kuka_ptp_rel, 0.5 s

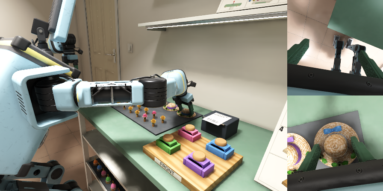R joints 129 50 -97 73 78 -64 36, 708 -415 30, 43 -8 -90, -17 -99 0, 68. L joints 145 53 -74 129 -60 106 -98, 366 215 205, 0 0 -100, 0 -100 0, 110. Torso joints 256. Base. Camera -104 -849 407, 69 65 -31, 68 -73 0

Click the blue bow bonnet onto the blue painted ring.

R: PTP_REL {A1 0.03, A2 0.00, A3 0.02, A4 0.05, A5 -0.06, A6 -0.01, A7 0.08}
R: GRIP(40.3)
